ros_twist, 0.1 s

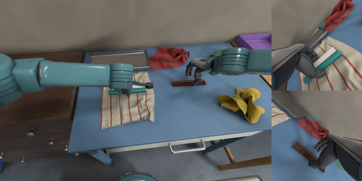R 537 -298 817, 2 1 -100, 100 -2 2, 45, tips 15 16 125, 21 77 125, 4 77 125. L 526 -5 803, 2 0 -100, -100 -1 -2, 45, tips 15 -15 125, 21 -75 125, 4 -76 126. Base. Head -6 54. Camera 179 -7 1260, 58 -6 -81, -10 -99 0

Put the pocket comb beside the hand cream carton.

right_twist: {linear: {x: -0.001, y: 0.001, z: -0.024}, angular: {x: 0.00, y: 0.00, z: 0.00}}
right_gripper: {position: 0.045}
right_thumb: {thumb_x: 0.000, thumb_y: 0.000, thumb_z: 0.000}
right_index: {index_x: 0.000, index_y: 0.000, index_z: 0.000}
right_middle: {middle_x: 0.000, middle_y: 0.000, middle_z: 0.000}
left_twist: {linear: {x: -0.001, y: -0.005, z: 0.048}, angular: {x: 0.00, y: 0.00, z: 0.00}}
left_gripper: {position: 0.047}
left_thumb: {thumb_x: 0.000, thumb_y: -0.001, thumb_z: 0.010}
left_index: {index_x: 0.000, index_y: 0.000, index_z: 0.000}
left_middle: {middle_x: 0.000, middle_y: 0.000, middle_z: 0.000}
cmd_vel: {linear: {x: 0.000, y: 0.000}, angular: {z: 0.00}}
head: {pan: 0.00, tilt: 0.00}
